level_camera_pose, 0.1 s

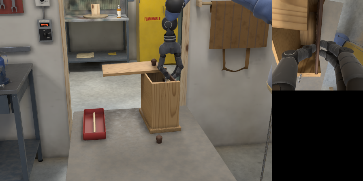R 170 539 1711, 4 100 0, 98 -4 18, 5, tips 0 -14 176, 15 14 177, -15 14 177. Base. Camera 797, 0 34 94, 100 1 0
R542635678504600500598496518005t500500500i500500500m500500500 B500500500

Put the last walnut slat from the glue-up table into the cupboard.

R543636678504600500598496518000t500513494i500490496m500490496
